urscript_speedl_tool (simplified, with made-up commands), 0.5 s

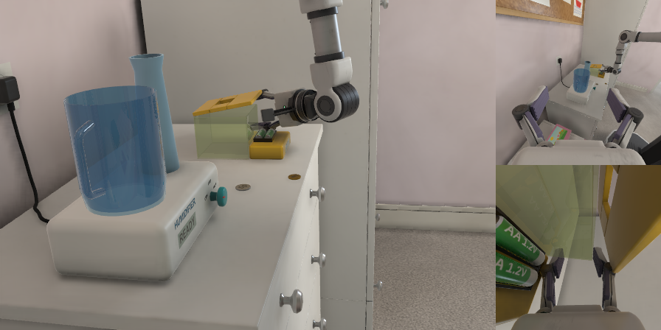R -1 276 1124, -72 21 66, -16 -98 14, 51. L -151 -32 243, -15 8 99, 99 -4 16, 96. Camera 1143, -2 33 94, 100 6 0

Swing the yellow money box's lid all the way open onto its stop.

right: speedl(in_tool([-0.001, 0.013, 0.003, 0.01, 0.00, 0.00]), a=5)
right: rq_move(96)
left: speedl(in_tool([0.000, -0.001, 0.001, 0.00, 0.00, 0.00]), a=5)
left: rq_move(0)
